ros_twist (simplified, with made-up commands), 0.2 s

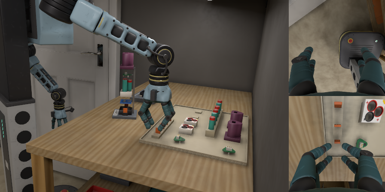R 163 -594 915, 1 0 -100, 49 -87 0, 24, tips 19 -20 131, 19 20 131, -19 20 131, -19 -20 131. L 181 248 588, 0 0 -100, 0 -100 0, 112, tips 19 66 131, 19 -66 131, -19 -66 131, -19 66 131. Base. Camera -373 -1151 1224, 63 73 -27, 77 -64 5

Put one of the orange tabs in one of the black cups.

right_twist: {linear: {x: 0.000, y: 0.000, z: 0.000}, angular: {x: 0.00, y: 0.00, z: 0.00}}
right_gripper: {position: 0.025}
right_thumb: {thumb_x: 0.000, thumb_y: 0.000, thumb_z: 0.000}
right_index: {index_x: 0.000, index_y: 0.000, index_z: 0.000}
right_middle: {middle_x: 0.000, middle_y: 0.000, middle_z: 0.000}
right_ring: {ring_x: 0.000, ring_y: 0.000, ring_z: 0.000}
left_twist: {linear: {x: 0.000, y: 0.000, z: 0.000}, angular: {x: 0.00, y: 0.00, z: 0.00}}
left_gripper: {position: 0.112}
left_thumb: {thumb_x: 0.000, thumb_y: 0.000, thumb_z: 0.000}
left_index: {index_x: 0.000, index_y: 0.000, index_z: 0.000}
left_middle: {middle_x: 0.000, middle_y: 0.000, middle_z: 0.000}
left_ring: {ring_x: 0.000, ring_y: 0.000, ring_z: 0.000}
cmd_vel: {linear: {x: 0.000, y: 0.000}, angular: {z: 0.00}}
